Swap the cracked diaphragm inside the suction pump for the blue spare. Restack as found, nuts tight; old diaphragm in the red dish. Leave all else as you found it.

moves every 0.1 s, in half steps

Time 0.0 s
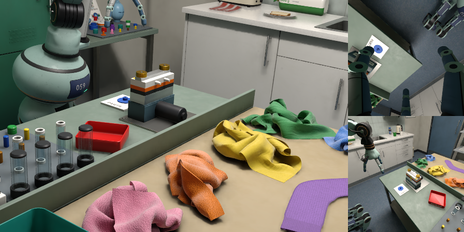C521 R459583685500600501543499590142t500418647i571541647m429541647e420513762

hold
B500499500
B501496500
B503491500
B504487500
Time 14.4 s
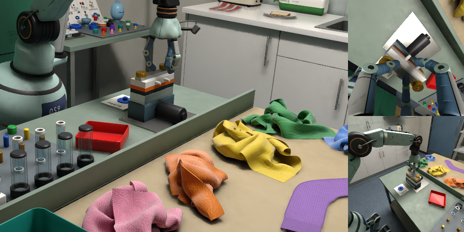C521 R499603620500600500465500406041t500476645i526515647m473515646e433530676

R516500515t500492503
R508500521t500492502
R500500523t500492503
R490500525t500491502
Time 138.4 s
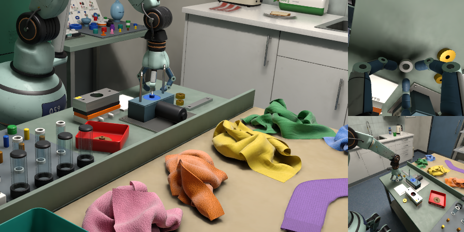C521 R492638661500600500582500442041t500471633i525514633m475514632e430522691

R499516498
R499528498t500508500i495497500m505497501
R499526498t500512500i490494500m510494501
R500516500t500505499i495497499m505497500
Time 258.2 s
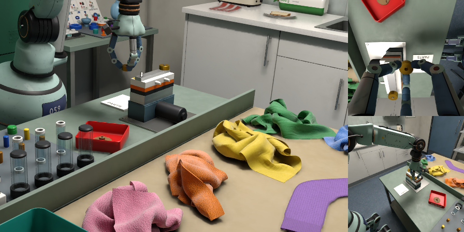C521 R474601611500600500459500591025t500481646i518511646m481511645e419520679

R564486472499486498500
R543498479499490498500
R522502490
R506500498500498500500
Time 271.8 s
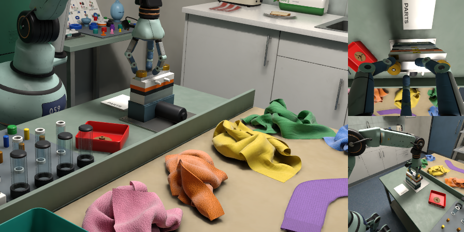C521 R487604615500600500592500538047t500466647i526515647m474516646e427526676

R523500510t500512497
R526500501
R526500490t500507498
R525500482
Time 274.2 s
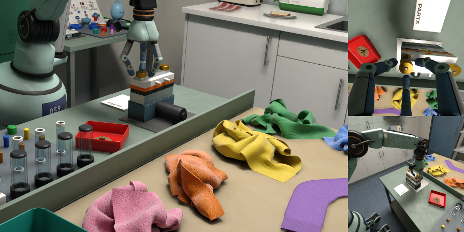C521 R483604608500600500587500549044t500470646i526515647m474516646e426527673

R500500500500416500500
R500500500498410501500
R500500500498410501500
R500500500500414500500
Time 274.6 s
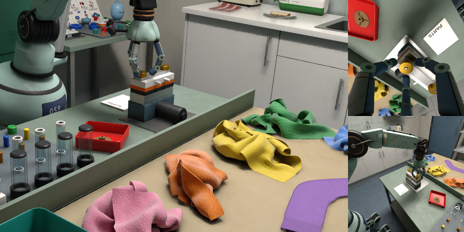C521 R483604608500600500531500595045t500470646i526515647m474516646e426527673

R500500500500414500500
R500500500498412501500t500505500i496497500m504497500
R500500500498412501500t500510500
R500500500501418502500t500505500i496497500m504497500
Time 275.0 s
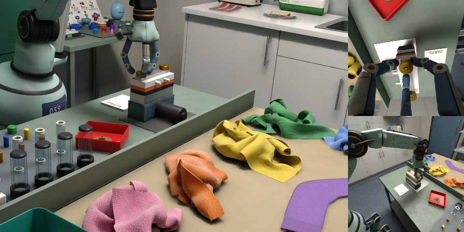C521 R483604608500600500466500594036t500476646i523513647m477513647e426527673

R500502500501450502500t500505500i495497500m504497500
R500504500500482500500t500503500m504497500
Rt500501499i498499499m502499499
R500500500t500506497i492496496m508496496
Rt500512495i486492493m514492493
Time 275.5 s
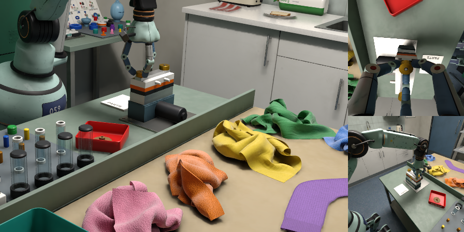C521 R483605608500600500453500588028t500479646i519511646m481511646e426527673

Rt500514494i484491491m516490491
Rt500510496i488493494m512493494
hold
R500498500500508500500
R500498500500546500500
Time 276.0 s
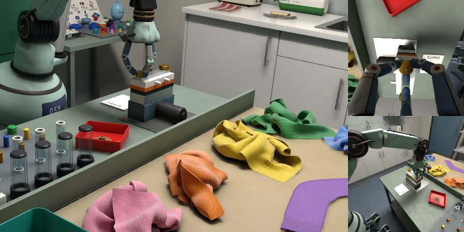C521 R483605608500600500458500591026t500480646i518510645m482511645e426527673

R500498500500588500500
R500498500499608498500
R500498500499610498500t500511495i486493493m513491493
R500498500502610499500t500513495i484491492m515489492
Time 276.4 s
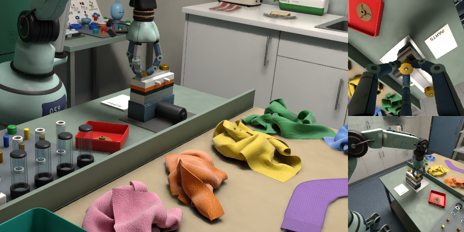C521 R483605608500600500536500593026t500480646i519510645m482511645e426527673

R500498500502610499500t500514494i482490491m517488491
R500498500499610498500
R500498500499612498500
R500498500502612499500t500514493i482491490
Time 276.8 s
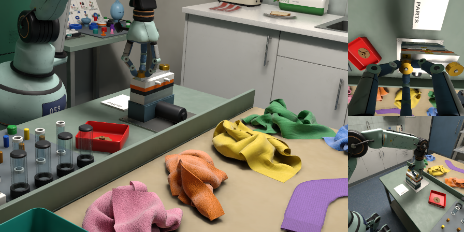C521 R483605608500600500593500536026t500480646i519510646m482511646e426527673

R500498500502608499500
R500498500499610498500
R500498500499612498500
R500498500502612499500
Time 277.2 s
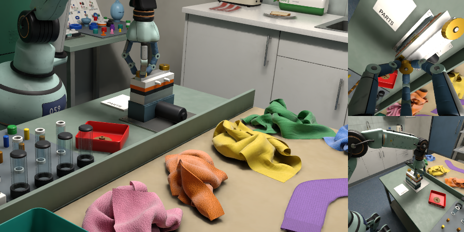C521 R483605608500600500589500455026t500480646i518510645m482511646e426527673

R502498499502612499500
R500498500499610498500
R500498500499612498500
R500498500499612498500
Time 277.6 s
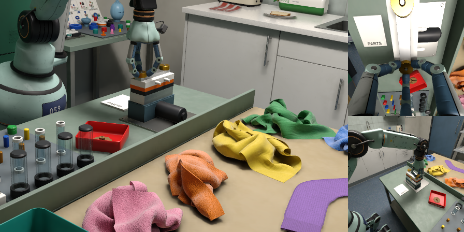C521 R483605608500600500527500404026t500480646i518510645m482510646e426527673

R500498500501610497500
R500498500501610497500
R499498498500612500500
R500498500500610500500t500512495i485493493m513490492
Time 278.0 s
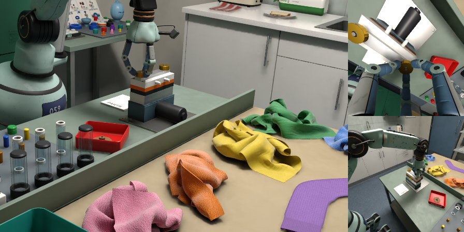C521 R483605608500600500447500415026t500479646i519509645m482511646e426527673

R500498500499612498500t500510496i488495495m510491494
R499498498499612498500t500511495i485494493m511489493
R499498498500606500500t500513494i482494491m512487492
R500498500502580499500t500515493i479497490m513483490
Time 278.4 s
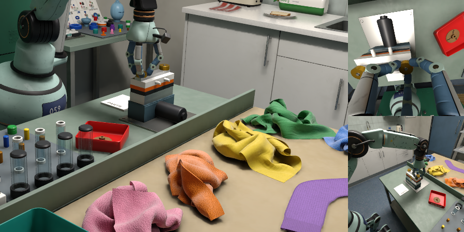C521 R483605608500600500402500478026t500480646i521504645m484514646e426527673

R500498500499552498500i478501491m513481490
R498500501500490500500i477502491m512480490
Ri477503491m511479490
hold
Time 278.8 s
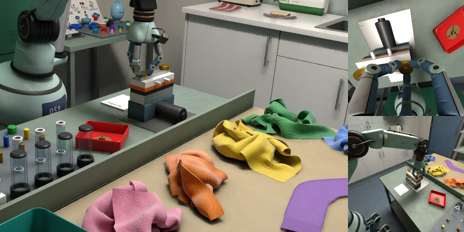C521 R483605608500600500402500478025t500480646i518508645m483512646e426527673

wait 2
R501500502500502500500t500511495i485498493m512489493
Rt500504498i495499498m504495498
Rt500499500i501500500m499500500
R498496501t500497500i502501500m497501500
R498482501t500495500i503503500m495502500
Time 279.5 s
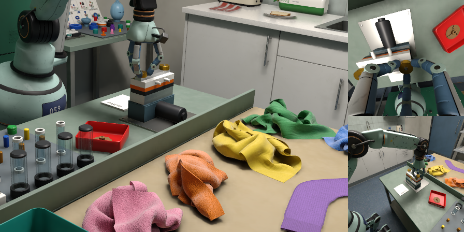C521 R483604608500600500402500479030t500478646i521509646m481513646e426527673

R497466503t500492500i506505500m493503500
R484456515i506505501m494502501
R469450527t500493501i506505501m494502501
R453452539t500485501i514509501m486507501
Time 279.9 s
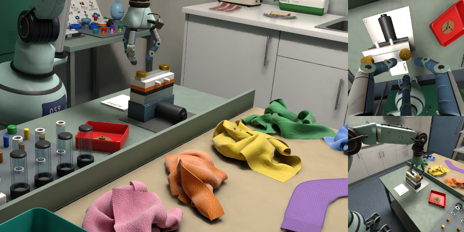C521 R479596611500600500402500479044t500470646i526514646m474516646e423523677

R441454548t500482500i516510500m483509500
R438458551501500502500t500485500
R438462551
R451474540
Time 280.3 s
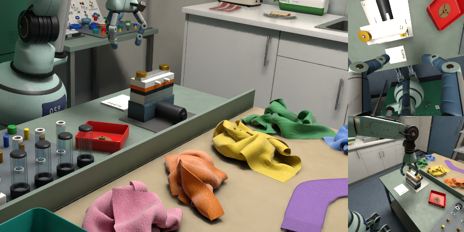C521 R465586623500600500402500479080t500452647i541524646m458524646e412514689

R464484531
R482494515
hold
hold
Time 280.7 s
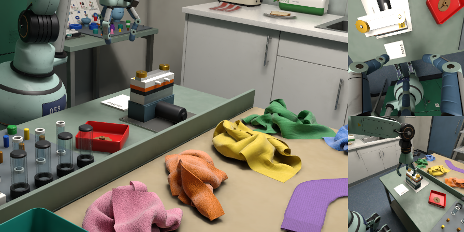C521 R461584626500600500402500479081t500451647i542524646m458525646e408511694

hold
hold
hold
hold
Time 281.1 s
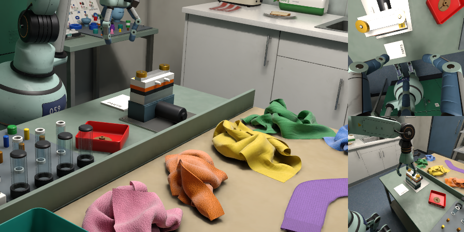C521 R461584626500600500402500479081t500451647i542524646m458525646e408511694

hold
hold
hold
hold
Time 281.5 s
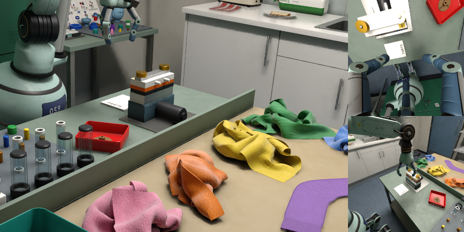C521 R461584626500600500402500479081t500451647i542524646m458525646e408511694

done
